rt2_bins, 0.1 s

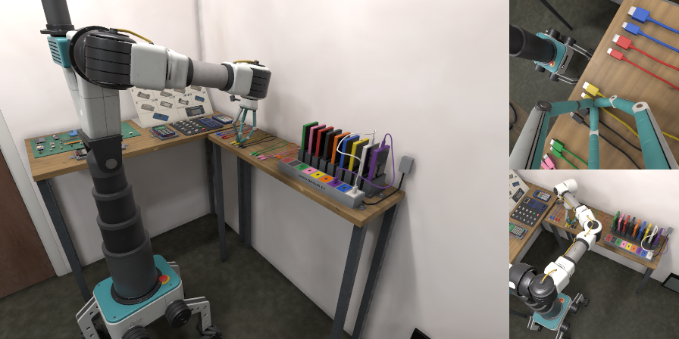R 567 25 868, -31 2 -95, 95 -4 -31, 2, tips 0 -8 198, 6 3 198, -7 4 198. Base. Camera -181 -922 1358, 58 66 -47, 75 -66 0

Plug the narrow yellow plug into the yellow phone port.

0 128 128 127 128 128 128 243 128 128 128 128 128 128 128 128 128 128 128 128
